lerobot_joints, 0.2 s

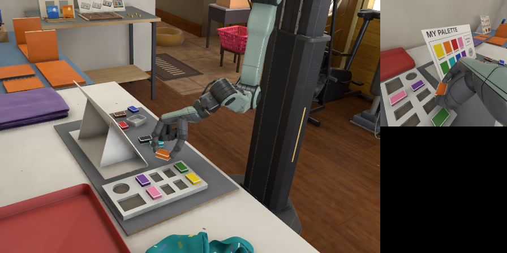R joints -36 4 114 -38 -87 94, 579 201 83, 45 30 -84, 56 -83 1, 25, tips 20 26 148, 20 86 150, 8 54 76, -14 51 68. Torso joints 584. Base. Camera 1016 1057 689, -46 -75 -47, -87 49 6
{"j1.pos": -35.7, "j2.pos": 4.1, "j3.pos": 114.2, "j4.pos": -38.2, "j5.pos": -87.1, "j6.pos": 93.8, "grip.pos": 21, "thumb_x.pos": 19.8, "thumb_y.pos": 26.1, "thumb_z.pos": 148.4, "index_x.pos": 19.5, "index_y.pos": 85.9, "index_z.pos": 150.1, "middle_x.pos": 7.9, "middle_y.pos": 53.8, "middle_z.pos": 76.2, "ring_x.pos": -13.6, "ring_y.pos": 50.9, "ring_z.pos": 67.9, "t1.pos": 583.7, "forward.pos": 0.0, "left.pos": 0.0, "turn_left.pos": 0.0}

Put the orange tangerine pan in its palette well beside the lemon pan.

{"j1.pos": -42.1, "j2.pos": 10.2, "j3.pos": 106.4, "j4.pos": -44.7, "j5.pos": -95.5, "j6.pos": 105.7, "grip.pos": 8, "thumb_x.pos": 21.1, "thumb_y.pos": 38.3, "thumb_z.pos": 145.7, "index_x.pos": 21.2, "index_y.pos": 73.5, "index_z.pos": 147.9, "middle_x.pos": 7.9, "middle_y.pos": 53.8, "middle_z.pos": 76.1, "ring_x.pos": -13.5, "ring_y.pos": 50.5, "ring_z.pos": 68.7, "t1.pos": 583.8, "forward.pos": 0.0, "left.pos": 0.0, "turn_left.pos": 0.0}
